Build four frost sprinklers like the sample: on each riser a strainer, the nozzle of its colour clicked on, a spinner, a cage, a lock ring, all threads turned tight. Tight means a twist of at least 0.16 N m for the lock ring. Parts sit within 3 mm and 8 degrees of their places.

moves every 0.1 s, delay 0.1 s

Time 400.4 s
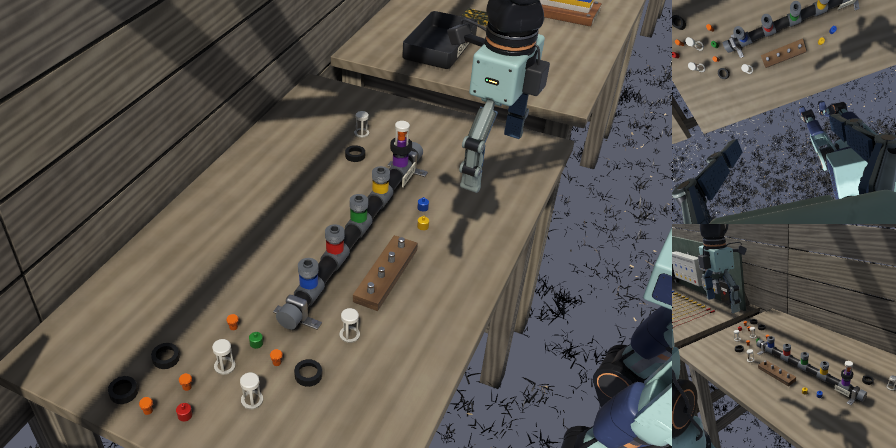C540 R553656469500600500555500584138e639573482

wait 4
Re499500505
hold
hold
hold
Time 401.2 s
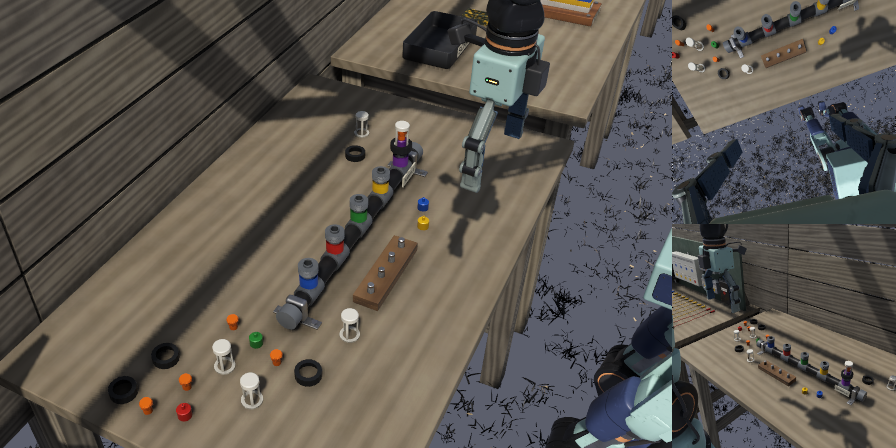C540 R553656469500600500555500583138e638573483

B501501500
B508504500
B521510500
B535516500
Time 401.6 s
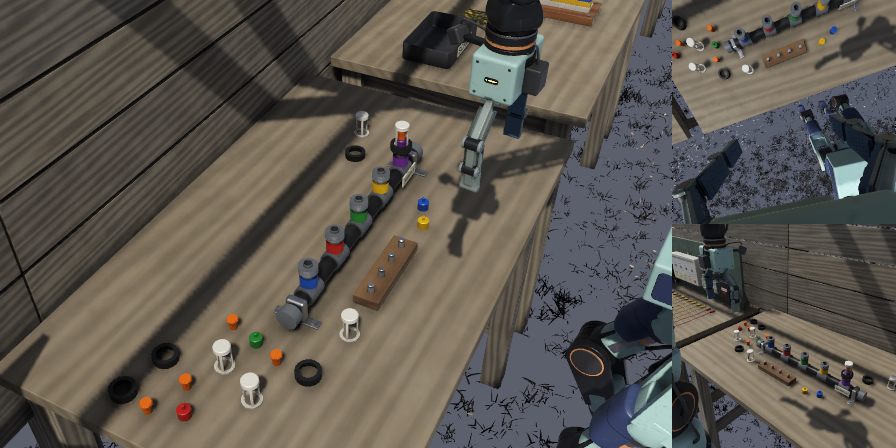C540 R551656469500600500555500584138e634573483

B545521500
B550523500
B551523501
B548522501
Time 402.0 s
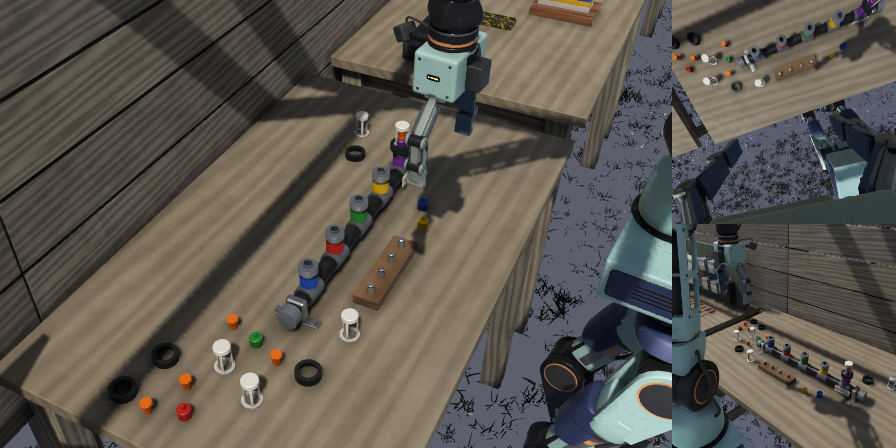C540 R529656472500600500555500584138e611573487

B541519500
B529514500
B516507500
hold
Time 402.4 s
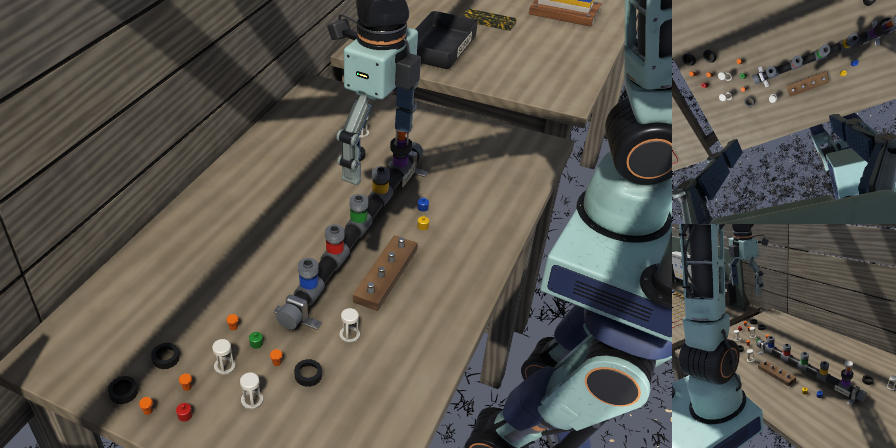C540 R510656475501600500555500584138e596574489

hold
hold
hold
hold
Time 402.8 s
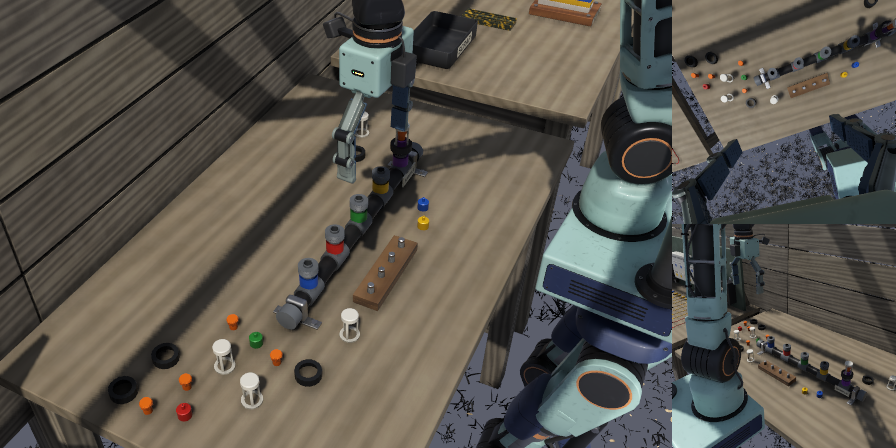C540 R511656475500600500555500584138e597573489

hold
hold
R502507506
R504515513500500500460
R507525521500500500460
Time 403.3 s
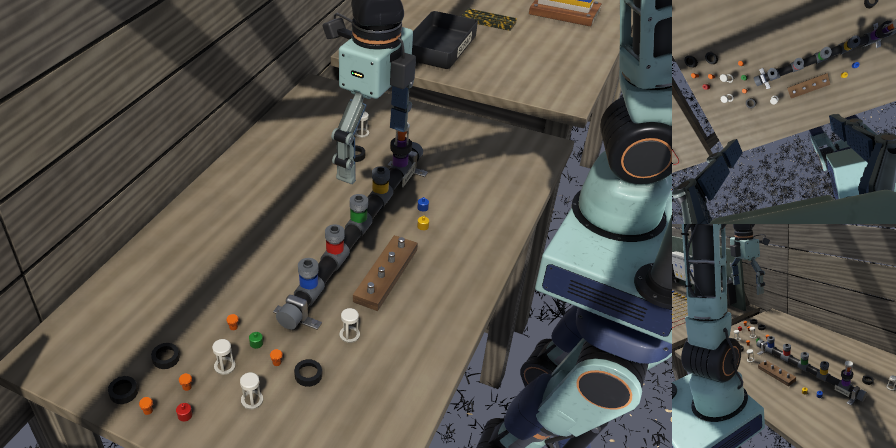C540 R511658477500600500555500584138e597573489

R508532526500500500460
R509537528500500500460
R509539529500500500460
R509541528500500500460
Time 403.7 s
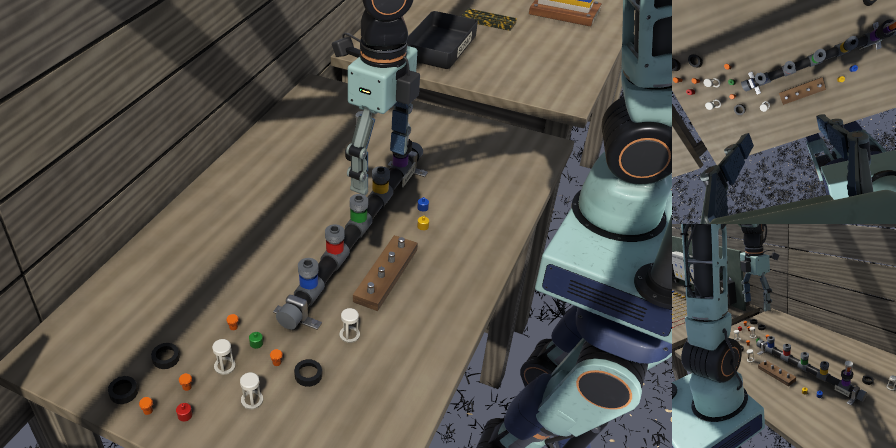C540 R515673488500600500555500584094e597573491

R508540526501500500460
R508541524501500500460
R507542523500500501468
R507543521
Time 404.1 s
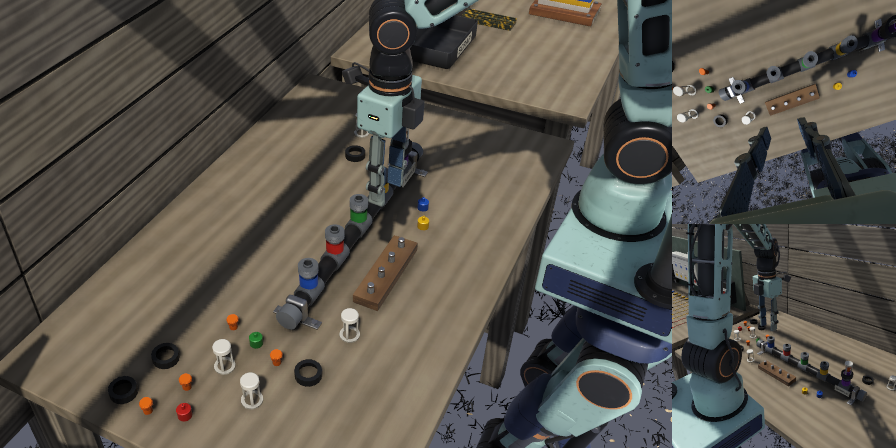C540 R519691499501600500555500584035e592575494

R507545520
R505545517
R504545515
R503542510
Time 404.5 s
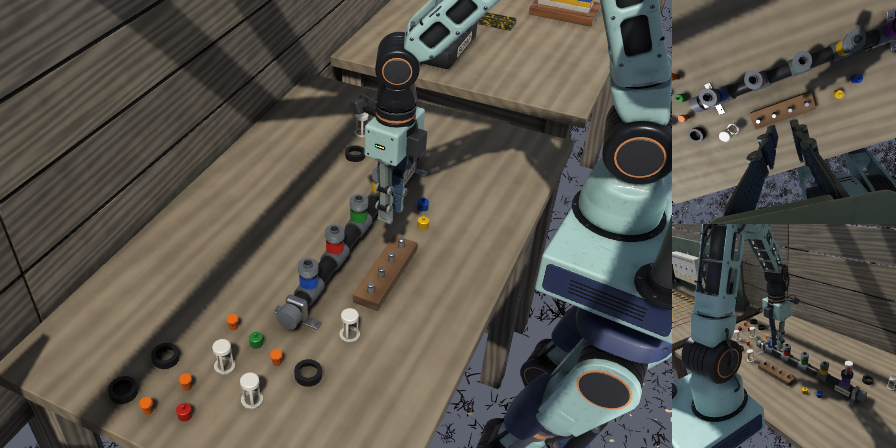C540 R522712507500600499555500584025e580579500

R503539506
R501530504
R500519501
R500510500
